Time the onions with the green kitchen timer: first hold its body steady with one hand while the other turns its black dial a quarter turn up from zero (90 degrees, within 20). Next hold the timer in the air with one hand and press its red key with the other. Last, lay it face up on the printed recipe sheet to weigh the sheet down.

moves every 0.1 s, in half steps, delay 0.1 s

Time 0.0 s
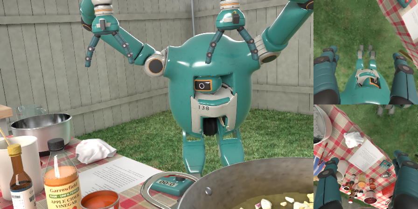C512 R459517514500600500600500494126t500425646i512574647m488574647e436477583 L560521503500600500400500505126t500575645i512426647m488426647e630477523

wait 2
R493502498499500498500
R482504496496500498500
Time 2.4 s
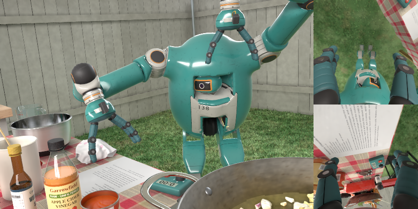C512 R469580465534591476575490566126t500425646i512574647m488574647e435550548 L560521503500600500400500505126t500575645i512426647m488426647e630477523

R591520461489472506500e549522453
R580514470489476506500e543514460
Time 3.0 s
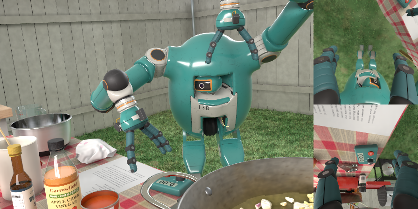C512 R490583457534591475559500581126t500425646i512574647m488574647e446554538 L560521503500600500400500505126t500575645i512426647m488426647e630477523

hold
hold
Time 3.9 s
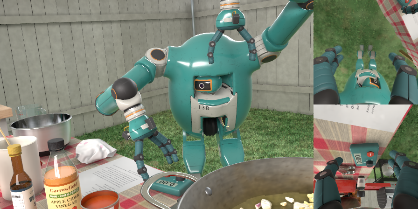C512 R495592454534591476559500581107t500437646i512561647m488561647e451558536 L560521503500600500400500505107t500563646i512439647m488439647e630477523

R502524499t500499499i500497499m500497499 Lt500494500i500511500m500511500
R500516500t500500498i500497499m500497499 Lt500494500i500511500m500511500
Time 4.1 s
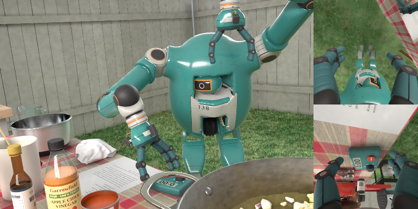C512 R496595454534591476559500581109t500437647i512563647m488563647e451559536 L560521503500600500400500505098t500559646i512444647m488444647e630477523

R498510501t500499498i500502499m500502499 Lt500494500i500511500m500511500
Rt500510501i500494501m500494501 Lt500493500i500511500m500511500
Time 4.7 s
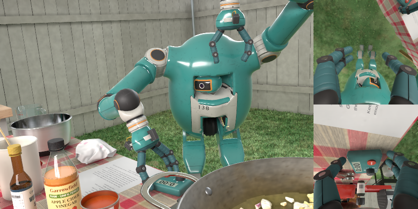C512 R496597454534591476559500581097t500443646i512557647m488557647e451560537 L560521503500600500400500505067t500547646i512463647m488463647e630477523

Lt500491500i500506500m500506500
Lt500489500i500506500m500506500
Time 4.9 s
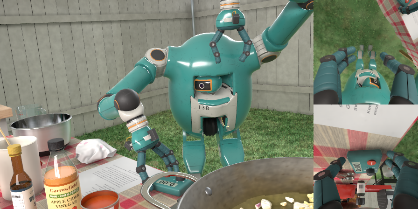C512 R496597454534591475559500581099t500441646i512557647m488557647e451560537 L560521503500600500400500505055t500542646i512470647m488470647e630477523

Ri500501500m500501500 Lt500488500
Lt500499499
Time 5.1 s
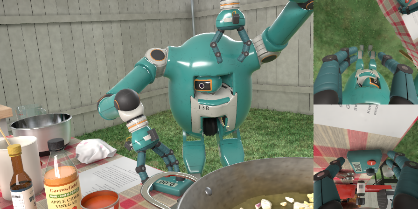C512 R496597454534591476559500581101t500440645i512558646m488558646e451560537 L560521503500600500400500505046t500536646i512473647m488473647e630477523

Lt500493498i500507498m500507498
Rt500506500i500494500m500494500 Lt500497499i500501499m500501499
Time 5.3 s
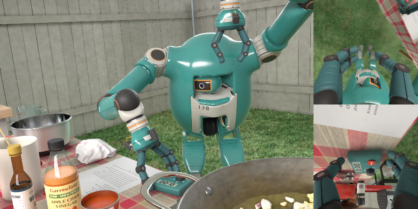C512 R496597454534591476559500581102t500440645i512559646m488559646e451560537 L560521503500600500400500505039t500532646i512475647m488475647e630477523

R500502500i500494500m500494500 Lt500490498i500505498m500505498
Lt500487497i500507498m500507498
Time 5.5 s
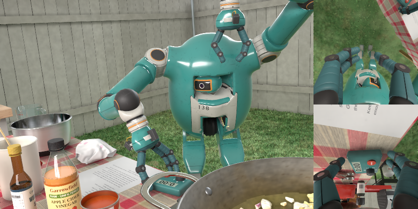C512 R496597454534591475559500581094t500444645i512555646m488555646e451560537 L560521503500600500400500505032t500527645i512478646m488478646e630477523

Ri500494500m500494500 Lt500501501i500498501m500498501
Ri500494500m500494500 Lt500503502i500495502m500495502
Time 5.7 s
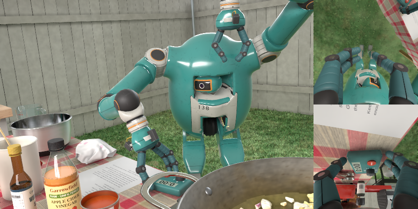C512 R496598454534591475559500581091t500445645i512554646m488554646e451560537 L560521503500600500400500505022t500521643i512482645m488482645e630477523

Rt500501500i500494500m500494500 Lt500505502
Rt500503500i500494500m500494500
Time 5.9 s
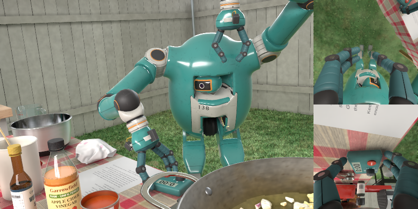C512 R496598454534591476559500581087t500446645i512550646m488550646e451560537 L560521503500600500400500505030t500525645i512478646m488478646e630477523

Rt500504500i500494500m500494500 Li500499500m500499500
Rt500504500i500494500m500494500
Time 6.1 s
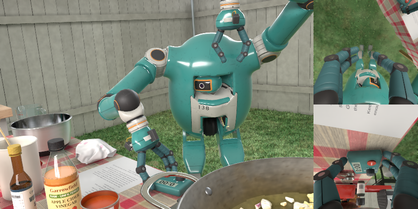C512 R496598454534591476559500581082t500447645i512547646m488547646e451560537 L560521503500600500400500505032t500525645i512476647m488476647e630477523

Rt500504500i500495500m500495500
Rt500499500i500499500m500499500
Rt500508500i500494500m500494500
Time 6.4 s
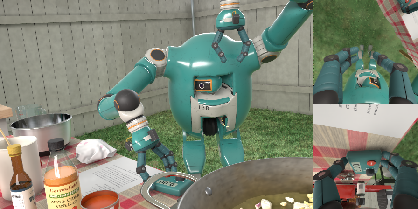C512 R496598454534591476559500581078t500448645i512544646m488544646e451560537 L560521503500600500400500505032t500525645i512476647m488476647e630477523

Rt500519499i500487499m500487499
Rt500529497i500479498m500479498
hold
Rt500529496i500477497m500477497
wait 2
R500484500 L483510498502484509500
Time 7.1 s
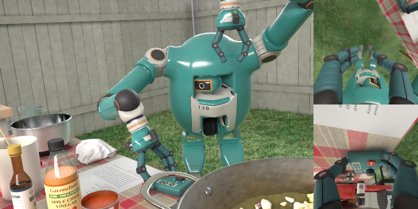C512 R496598454534591476559500581074t500451645i512542647m488542647e451560537 L560521503500600500400500505032t500525645i512476647m488476647e630477523

R498468501498500501500 L464520495502466519500
R492450506494496505500 L448530491503452528500
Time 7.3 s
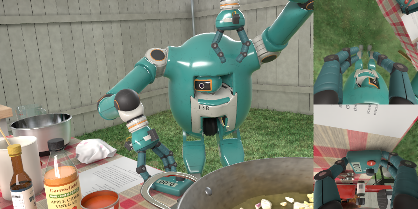C512 R496595454534591475559500581074t500451645i512542647m488542647e451558536 L557522503496600500400496497032t500525645i512476647m488476647e630478522

R484440515489492508500 L438536491504442535500
R472442526482488516500 L434538492505438536500
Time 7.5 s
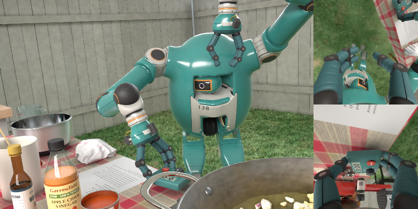C512 R494590455532591473557504582074t500451645i512542647m488542647e448556537 L551526502485599500404485477032t500525645i512476647m488476647e631480521

R461454537477482523500 L432538493505438536500
R454466542474480525500e447490550 L430538493503438538500e502504499
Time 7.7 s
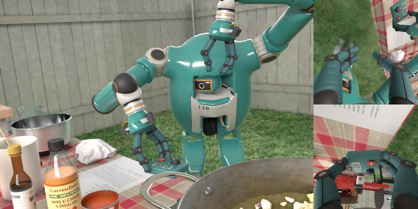C512 R492585457529591470554511584074t500451645i512542647m488542647e445555539 L545529501475597497411476461032t500525645i512476647m488476647e631481520

R453470541471480525500 L430540493503436538500e493496500
R455474539471480525500 L430538493503436538500
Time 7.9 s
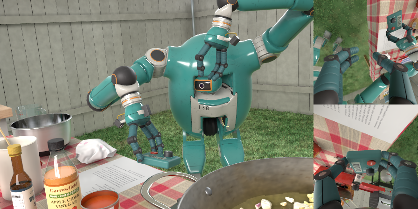C512 R487581461523590463546524586074t500451645i512542647m488542647e439553544 L538533500464593491427466441032t500525645i512476647m488476647e631482520

R455476539474480525500 L432538493505438536500
R456480538475480524500 L434538495504440535500
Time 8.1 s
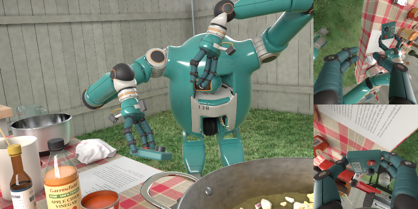C512 R481577466516586452534540585074t500451645i512542647m488542647e431550554 L528538498453586480454457422032t500525645i512476647m488476647e628481520

R458480534474482522500 L436538495504444532500
R464482532477484520500 L436540495504446532500e440526480
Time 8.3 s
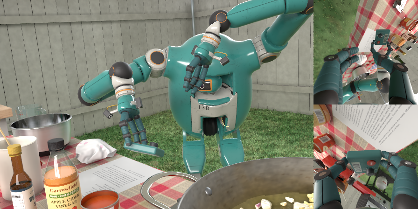C512 R476575470513583445523551583074t500451645i512542647m488542647e426548562 L521542497448580470478454414032t500525645i512476647m488476647e622479520

R469484529480486517500 L432540493503444533500e437564463
R474488522485488514500 L429542489504440535500e419570466
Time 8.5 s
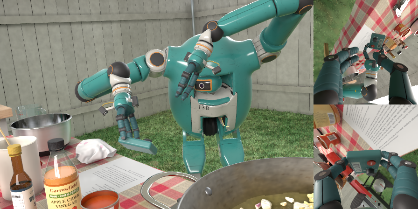C512 R472573474510579439514559579074t500451645i512542647m488542647e422545568 L513547497446574461501454411032t500525645i512476647m488476647e615486516

R478490517488492511500 L424542485504438535500
R484492512492494509500 L424546482503444533500
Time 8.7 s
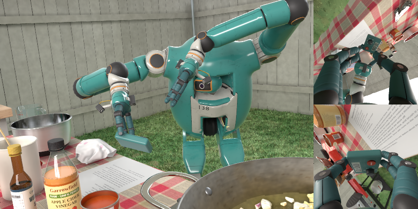C512 R469572476509576435508564576074t500451645i512542647m488542647e420543573 L506551495447568449527457414032t500525645i512476647m488476647e604493513

R493496508 L433548475502454526500
R498498501 L450540470500470517500e432548503
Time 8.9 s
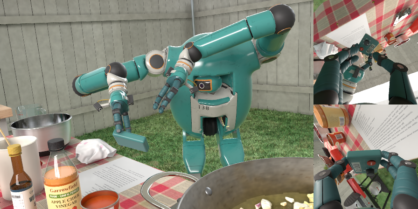C512 R468571477508575434505566575074t500451645i512542647m488542647e420542574 L499555493450564442544461419032t500525645i512476647m488476647e599497513

R500500500 L467532470
L483520478500498503500
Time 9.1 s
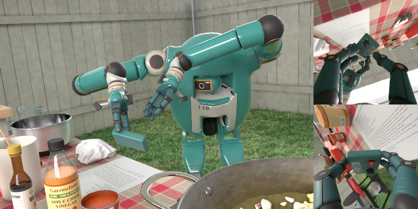C512 R468571477508575434504566575074t500451645i512542647m488542647e420542574 L493560489453560436557465425032t500525645i512476647m488476647e589504513

L493512488
hold
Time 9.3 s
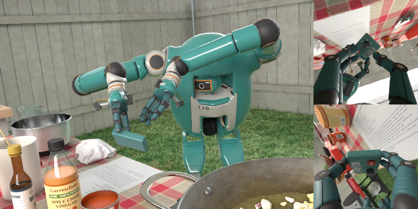C512 R468571477508575434505566575074t500451645i512542647m488542647e420542574 L491562487453560436557465426032t500525645i512476647m488476647e589505513

L499502498
R500500500497500500500
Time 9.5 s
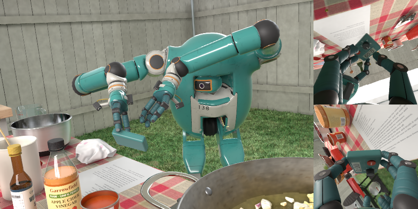C512 R468571477508575434505566575074t500451645i512542647m488542647e420542574 L491562487453560436557465425032t500525645i512476647m488476647e589506513

hold
R500500500500500500500
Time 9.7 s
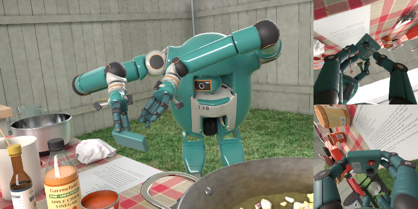C512 R468571477508574433505567574074t500451645i512542647m488542647e420542575 L491562486453560436557465425032t500525645i512476647m488476647e589506513

R500498500 L495504494
L487510482
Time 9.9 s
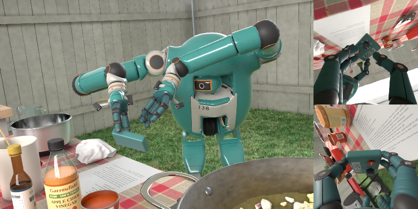C512 R468571477508574433504567574074t500451645i512542647m488542647e420542575 L491562486453560436557465425032t500525645i512476647m488476647e589506513

L478518471498500501500
L473526465498502501500
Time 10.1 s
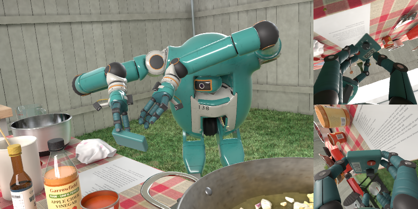C512 R468571477508574433504566575074t500451645i512542647m488542647e420542575 L490563485453560436557465425032t500525645i512476647m488476647e588507513

L477528467
L483522475e485516504
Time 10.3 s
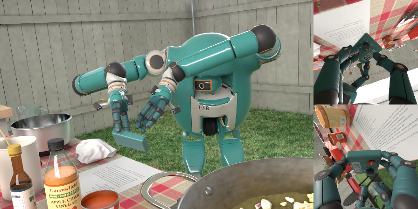C512 R468571477508574433504566575074t500451645i512542647m488542647e420542575 L487566481452560436556465425032t500525645i512476647m488476647e586510513

L489518486e490512503
L494512489e494506502
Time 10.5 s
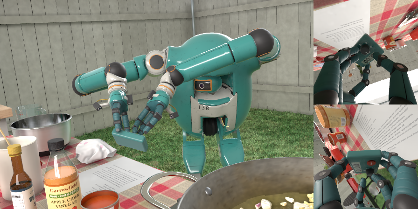C512 R468571477508574433504566575074t500451645i512542647m488542647e420542575 L485569478452560436556465425032t500525645i512476647m488476647e584512514

L497508492
L498502497
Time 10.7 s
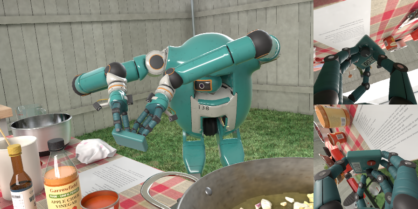C512 R468571477508574433504566575074t500451645i512542647m488542647e420542575 L484571477452560436556465425032t500525645i512476647m488476647e583513514

hold
hold
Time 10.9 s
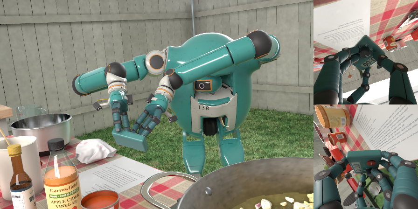C512 R468571477508574433504567575074t500451645i512542647m488542647e420542575 L484571476452560436556465425032t500525645i512476647m488476647e583513514

hold
Lt500496500i500505500m500505500
hold
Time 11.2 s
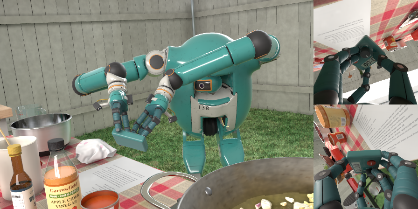C512 R468571477508574433504567575074t500451645i512542647m488542647e420542575 L484571476452560436556465425032t500525645i512476647m488476647e583513514

Lt500496500i500505500m500505500
Lt500496500i500506500m500506500
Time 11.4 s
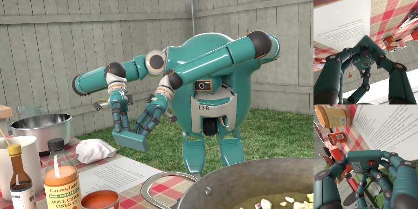C512 R468571477508574433504566575074t500451645i512542647m488542647e420542575 L484571476452560436556465425025t500522645i512480647m488480647e583513514

Lt500496500i500505500m500505500
Lt500496500i500505500m500505500
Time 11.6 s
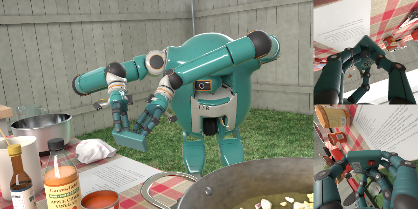C512 R468571477508574433504567575074t500451645i512542647m488542647e420542575 L484571476452560436556465425020t500520645i512482647m488483647e583513514

Lt500496501i500501500m500506500
Lt500501500m500506500
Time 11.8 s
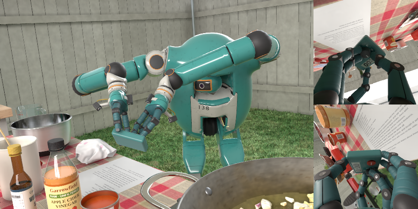C512 R468571477508574433505567575074t500451645i512542647m488542647e420542575 L484571476452560436556465425018t500519645i512483647m488485647e583513514

Lt500499500i500502499m500501500
Lt500495498i500507498m500503498
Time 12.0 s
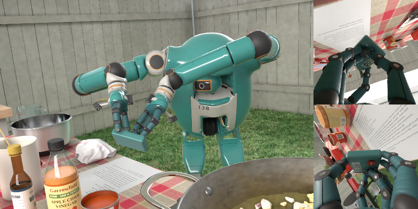C512 R468571477508574433505567575074t500451645i512542647m488542647e420542574 L484571476452560436556465425017t500519646i512483647m488486648e583513514

Lt500490496i500509497m500505497
Lm500506497
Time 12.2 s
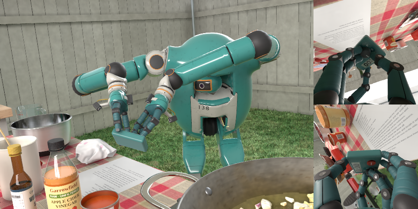C512 R468571477508574433505567575074t500451645i512542647m488542647e420542574 L484571476452560436556465425015t500518645i512484647m488486647e583513514

Lt500491497m500507498
hold
Li500509497
Lt500491497m500507497
hold
